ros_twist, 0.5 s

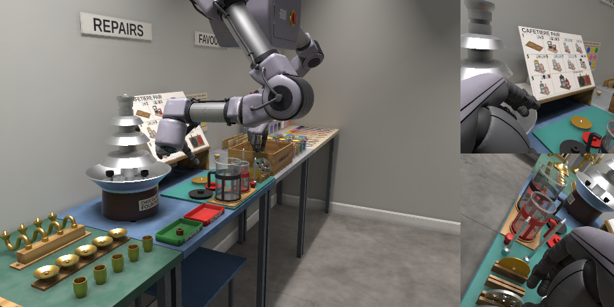R 181 -520 141, -4 1 -100, 19 98 0, 16, tips 15 32 124, 22 62 125, 5 62 125, -11 40 66, -27 37 59. L 200 82 241, -6 -73 -68, -92 31 -25, 96, tips 15 11 123, 26 -103 125, 5 -104 125, -16 -104 122, -40 -101 104. Base. Camera -425 1047 513, 42 -88 -23, -90 -44 1

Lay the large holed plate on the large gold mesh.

right_twist: {linear: {x: -0.026, y: -0.014, z: -0.010}, angular: {x: -0.03, y: -0.21, z: 0.32}}
right_gripper: {position: 0.016}
right_thumb: {thumb_x: 0.000, thumb_y: 0.000, thumb_z: 0.000}
right_index: {index_x: 0.000, index_y: 0.000, index_z: 0.000}
right_middle: {middle_x: 0.000, middle_y: 0.000, middle_z: 0.000}
right_ring: {ring_x: 0.000, ring_y: 0.000, ring_z: 0.000}
right_little: {little_x: 0.000, little_y: 0.000, little_z: 0.000}
left_twist: {linear: {x: 0.000, y: 0.000, z: 0.000}, angular: {x: 0.00, y: 0.00, z: 0.00}}
left_gripper: {position: 0.096}
left_thumb: {thumb_x: 0.000, thumb_y: 0.000, thumb_z: 0.000}
left_index: {index_x: 0.000, index_y: 0.000, index_z: 0.000}
left_middle: {middle_x: 0.000, middle_y: 0.000, middle_z: 0.000}
left_ring: {ring_x: 0.000, ring_y: 0.000, ring_z: 0.000}
left_little: {little_x: 0.000, little_y: 0.000, little_z: 0.000}
cmd_vel: {linear: {x: 0.000, y: 0.000}, angular: {z: 0.000}}
